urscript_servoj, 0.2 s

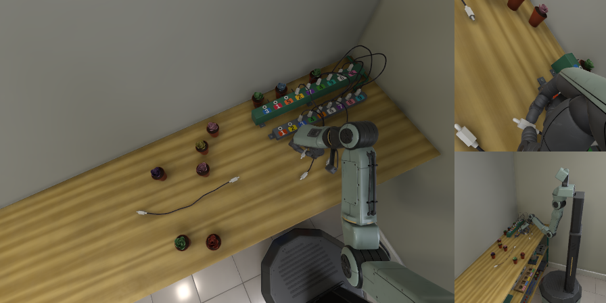R joints 26 7 112 21 -96 -46, 526 -131 43, -9 -10 -99, 90 43 -12, 0, tips 23 41 129, 26 66 132, 8 53 82, -13 49 73. Torso joints 691. Base. Camera 347 191 840, 38 -8 -92, -45 -88 -11
servoj([0.4520, 0.1243, 1.9473, 0.3719, -1.6823, -0.8011])
rq_move(255)
set_thumb([0.023, 0.041, 0.129])
set_index([0.026, 0.066, 0.132])
set_middle([0.008, 0.053, 0.082])
set_ring([-0.013, 0.049, 0.073])
set_torso([0.691])
set_base([0.000, 0.000, 0.0000])

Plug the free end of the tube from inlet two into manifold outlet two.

servoj([0.3779, 0.1143, 2.0169, 0.2359, -1.6231, -0.8014])
set_thumb([0.024, 0.054, 0.122])
set_index([0.028, 0.053, 0.123])
